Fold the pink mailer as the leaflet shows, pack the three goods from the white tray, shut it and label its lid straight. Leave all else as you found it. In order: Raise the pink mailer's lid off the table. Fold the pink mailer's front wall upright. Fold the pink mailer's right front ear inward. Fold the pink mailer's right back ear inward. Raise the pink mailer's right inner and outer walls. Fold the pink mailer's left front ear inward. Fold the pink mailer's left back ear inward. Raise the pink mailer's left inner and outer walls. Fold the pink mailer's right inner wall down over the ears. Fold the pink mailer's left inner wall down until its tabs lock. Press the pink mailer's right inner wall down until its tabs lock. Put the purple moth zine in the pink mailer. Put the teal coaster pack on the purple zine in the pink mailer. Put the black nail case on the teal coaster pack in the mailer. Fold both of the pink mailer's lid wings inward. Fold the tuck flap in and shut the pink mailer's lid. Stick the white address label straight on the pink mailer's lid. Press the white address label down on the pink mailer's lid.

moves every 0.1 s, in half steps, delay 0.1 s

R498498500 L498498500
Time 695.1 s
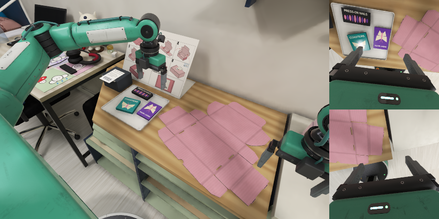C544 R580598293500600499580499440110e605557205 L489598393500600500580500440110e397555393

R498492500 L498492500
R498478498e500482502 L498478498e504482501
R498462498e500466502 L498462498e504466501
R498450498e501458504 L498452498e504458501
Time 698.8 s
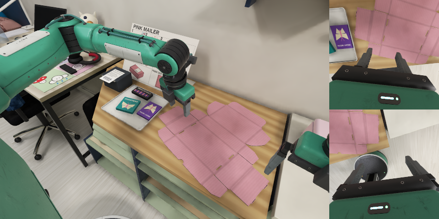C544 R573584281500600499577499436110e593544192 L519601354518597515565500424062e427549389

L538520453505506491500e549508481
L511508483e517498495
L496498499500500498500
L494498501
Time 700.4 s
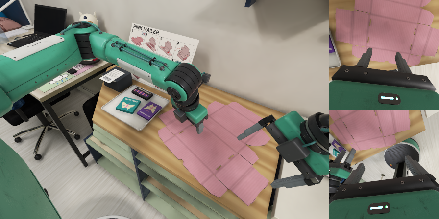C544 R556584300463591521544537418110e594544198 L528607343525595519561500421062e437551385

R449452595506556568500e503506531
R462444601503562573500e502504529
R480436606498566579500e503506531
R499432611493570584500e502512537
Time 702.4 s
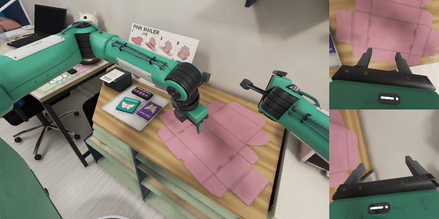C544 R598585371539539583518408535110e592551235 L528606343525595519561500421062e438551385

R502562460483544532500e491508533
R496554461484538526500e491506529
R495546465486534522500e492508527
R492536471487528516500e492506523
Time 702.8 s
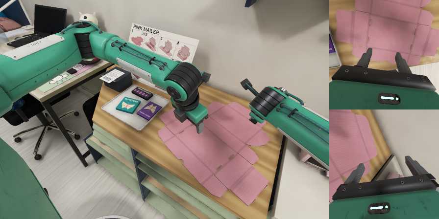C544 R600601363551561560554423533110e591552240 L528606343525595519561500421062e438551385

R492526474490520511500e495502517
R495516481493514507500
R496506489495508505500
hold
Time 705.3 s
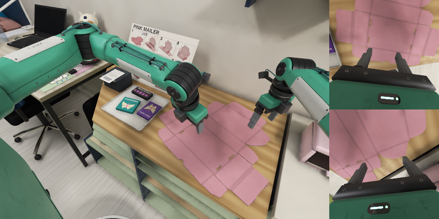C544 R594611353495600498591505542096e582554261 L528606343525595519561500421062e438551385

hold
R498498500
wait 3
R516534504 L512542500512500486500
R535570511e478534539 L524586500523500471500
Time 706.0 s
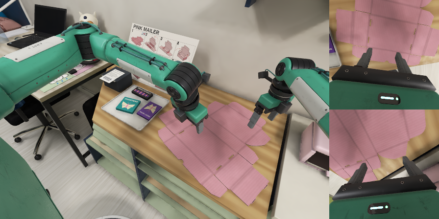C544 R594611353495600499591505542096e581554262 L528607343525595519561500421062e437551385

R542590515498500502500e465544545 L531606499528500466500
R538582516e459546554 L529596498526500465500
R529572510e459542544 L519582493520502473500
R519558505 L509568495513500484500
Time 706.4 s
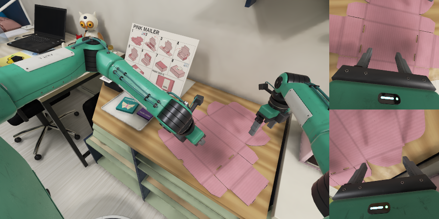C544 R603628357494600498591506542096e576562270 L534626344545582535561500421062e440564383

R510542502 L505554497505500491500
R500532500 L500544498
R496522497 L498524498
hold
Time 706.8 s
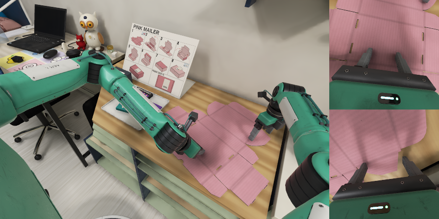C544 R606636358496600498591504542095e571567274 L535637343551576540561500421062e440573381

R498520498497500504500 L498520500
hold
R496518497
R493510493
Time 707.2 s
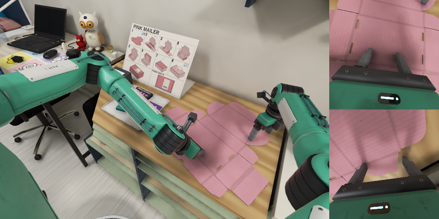C544 R606637358498600500591502541094e572567274 L535637343552575541561500421062e440574381

R490502488
R482500485
R476500484 L498520500
R479500489
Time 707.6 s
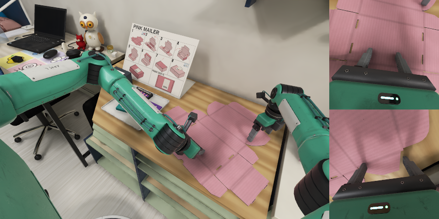C544 R605636357497600499591503542097e574567271 L535637343552575540561500421062e440574381

hold
hold
R491502495507500507500
R491500495517500511500
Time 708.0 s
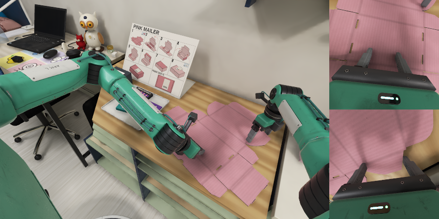C544 R603636356497600499591504542098e575567269 L535637343552575540561500421062e440573381

R490500497519502511500
R490500498517508511500
R487498506507520509500
R486496510498530510500e492498515
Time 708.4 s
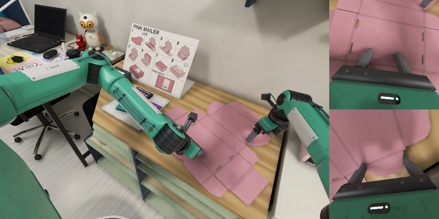C544 R603636356491599514592503538098e580569260 L535637343552576540561500421062e440573381

R489486508498524510500
R491474503502512510500
R490456497509504509500
R489442492513500510500
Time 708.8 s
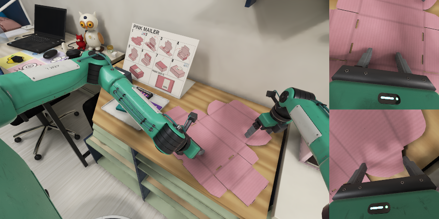C544 R602634357488598516597508525098e581567261 L535637343552576540561500421062e440573381

R482426487514496514500
R472414482512494516500
R460406470506490513500e523466455
R448406460500486510500e521460455
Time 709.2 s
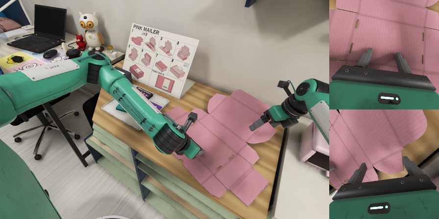C544 R599616354479594525595513529098e586564251 L535637343552576540561500421062e440573381

R437414448499482506500e520466446
R430428441502478502500e519478440
R425440432502474498500e518482436
R422452429503474496500e515484440
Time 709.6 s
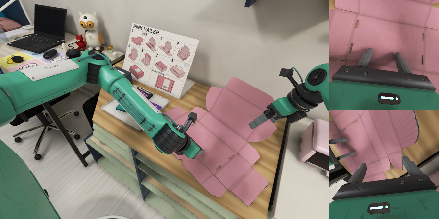C544 R586600342474594523590514542096e591556239 L535637343552576540561500421062e440573381

R418466427503476496500e513486441
R415482424502478498500 Le504504499
R412502426500486500500
R410522429
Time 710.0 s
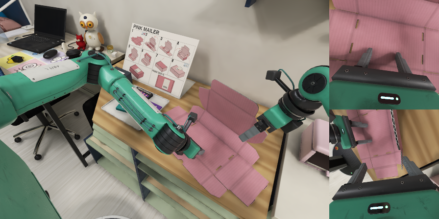C544 R568594326474594521582509557096e594553225 L535637343552576540561500421062e440573382

R413544434
R429546447
R487514490
R549472538
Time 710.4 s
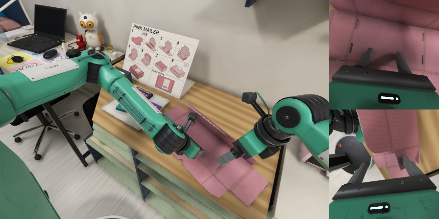C544 R553601314474594521581510557096e595557215 L535637343552575540561500421062e440573382

R581462565e499480546
R586472570500498502504
R591482569497498504500
R595492565495500507500
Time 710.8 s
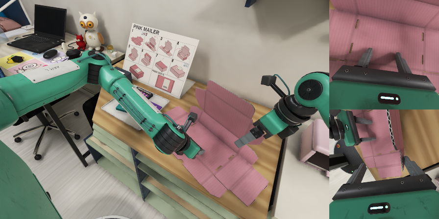C544 R569595327472594520581512558100e594554222 L535637343552576540561500421062e440573382

R596502557488500514500
R596504549485498522500e477498600
R581504539485496522500
R568502531487498518500
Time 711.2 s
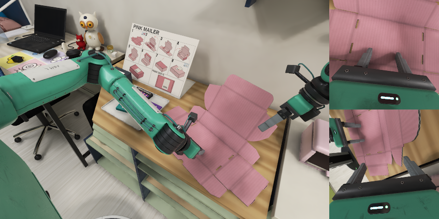C544 R589595338460591511577527557100e591555240 L535637343552576540561500421062e440573382

R558504529487498516500
R543500521492498511500
R517500511497500506500
hold
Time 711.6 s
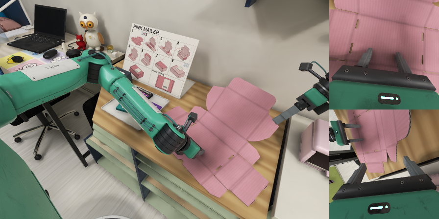C544 R600596343451587503573539556100e583554259 L535637343552576540561500421062e441573381

hold
R498504500498500500500
R490526500493502505500
R481550503491502509500
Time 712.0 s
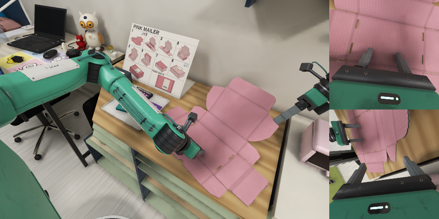C544 R600596343450586503573540555100e582554260 L535637343552575540561500421062e440573382

R473558502
R470550499498500502460
R480528497500500502460
R492510499500500502460
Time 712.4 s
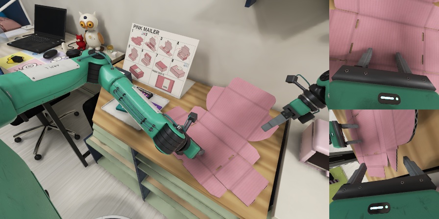C544 R594608344447585500571545553088e581561261 L535637343552576540561500421062e441573382

R498500500500500500460
R498500500500500500460
R500500500500500500462
hold
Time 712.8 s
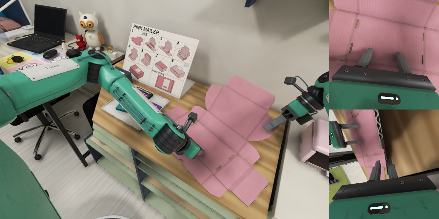C544 R594608344446584500571546553009e581562261 L535637343552575540561500421062e441573382

hold
R496498497502500498500
R484490487508500489500e525492453
R471482477515500480500e541486415
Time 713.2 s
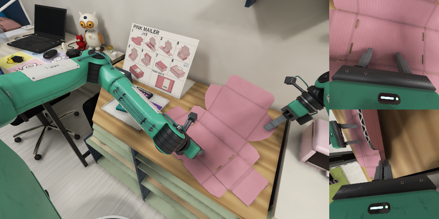C544 R594608343448585501572544554002e582562260 L535637343552576540561500421062e441573382

R460480470518500474500
R453484464521498471500
R442488457523498467500
R433498449526498463500
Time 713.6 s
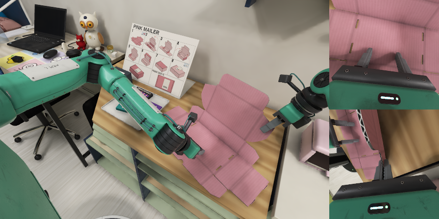C544 R587604338465593513579522558002e591558239 L535637343552575540561500421062e440572382

R427512446528496464500e515498403
R427528446528496462500e509498412
R429546447526498462500e503514430
R442550457521498471500e499522453
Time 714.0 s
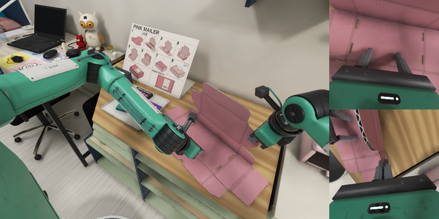C544 R573602328495593537579481558003e595556217 L535637343552575540561500421062e440573382

R469542477508496489500
R502526502491498509500
R535506526478500527500
R553496538470502536500
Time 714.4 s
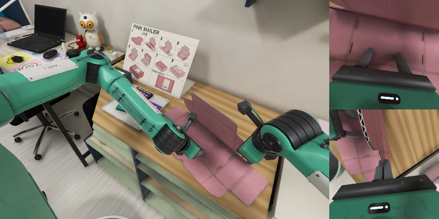C544 R566605323503590543576470558002e595557211 L535637343552575540561500421062e440573381

R560496544470502538500
R560502544470502536500
R558510543470502536500
R558516543470502536500
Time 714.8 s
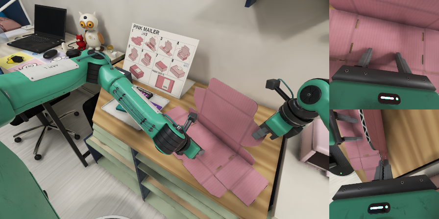C544 R577601331479595525580501560002e594556224 L535637343552575540561500421062e441573381

R556522541470502536500
R544522533475502531500
R520514515
hold
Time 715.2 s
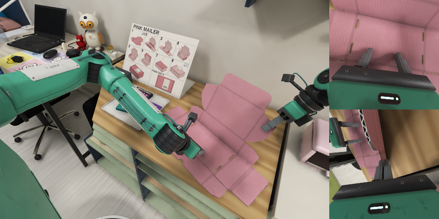C544 R589604340454588506575535556002e589559246 L535637343552576540561500421062e441572381

hold
hold
R500506500498500502500
R500506500498500502534
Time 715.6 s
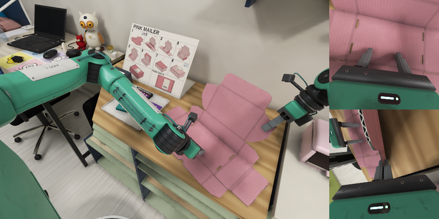C544 R589604340454589506575535556002e588559247 L535637343552575540561500421062e440572381

hold
hold
hold
R508486499
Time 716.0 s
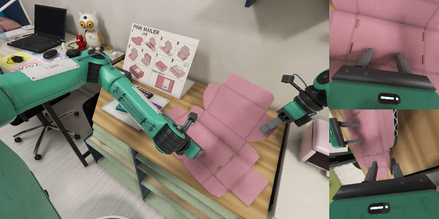C544 R589605340454588506575536556036e588559247 L535637343552575540561500421062e440572381

R524460500498500502500e494476515
R536440502497500504500e490466527
R540432502497500504500e487464534
R524448491499498496520e497470510
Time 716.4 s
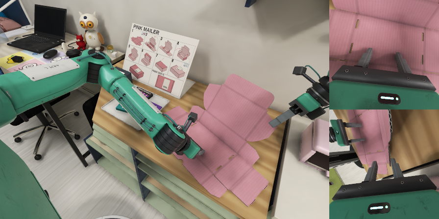C544 R594597340453588505575537555036e587555250 L535637343552575540561500421062e440572382

R488474472503498482500
R460494457505496470500
R445504449507496465500 L499510504497500506540
R426510444508496459500 L502482514490500513540
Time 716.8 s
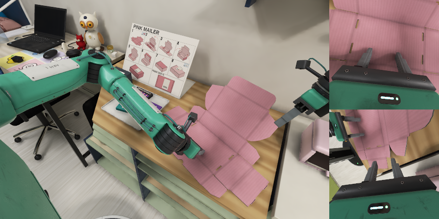C544 R591590333466594506578525557036e590550242 L535637343552576540561500421062e440572381

R412518442506498458500e515486427 L504460529483500522540
R402530455503500466500e506486460 L505466545474500535521
R396546468502502474500e501504492 L503490557467500545500
R398562482498504484500e497518520 L504504563462500549500
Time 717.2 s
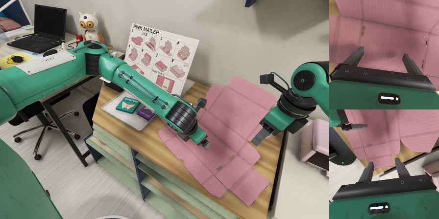C544 R572596323493599509581500558056e594547227 L536633350535590528561501421104e440565383

R398568490496504489500e494516538 L507506558465500543500
R400570493495506491500e492524551 L503522535475502529500
R400570493495506491508 L499532518487500516500
R404572491495506493500 L497540506495500507500
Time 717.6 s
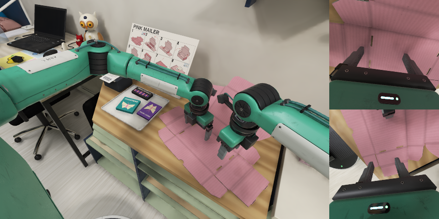C544 R554610321501600507583495555056e593551233 L538635361510599507560500420104e444564382

R415582489497504493500 L498536500
R439590489499502496500 L498524500
R467590491e489546521
R489572494
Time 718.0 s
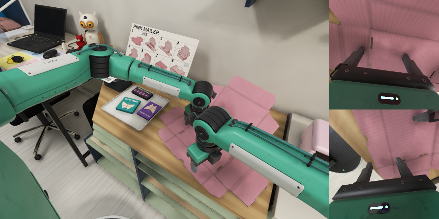C544 R536627318507600504585492553064e589560244 L538639361507600506560500420104e446566380

R498544498
R500520500
hold
hold
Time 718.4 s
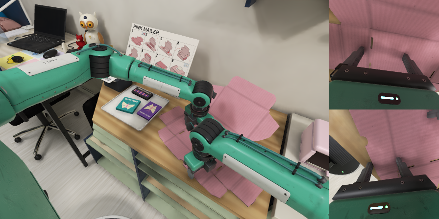C544 R535637318506600504585493553064e588565245 L538639361506600505560500420104e446566380

R500508500
R500514500 L498524500
hold
R500514500
hold
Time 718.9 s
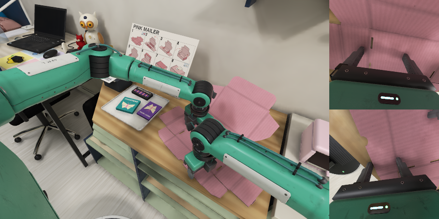C544 R535638318505600504585494553064e588565244 L538639361506600505560500420104e446566380

hold
R505510505
R511506510
R518504513
R524504518
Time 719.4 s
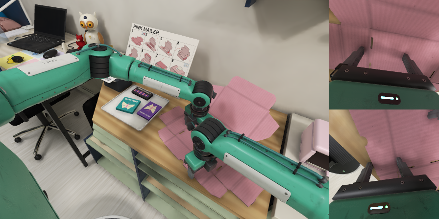C544 R535638318504600503584495553066e588565244 L538639361506600505560500420104e446566380

R522504515
hold
hold
R513504510505504495506
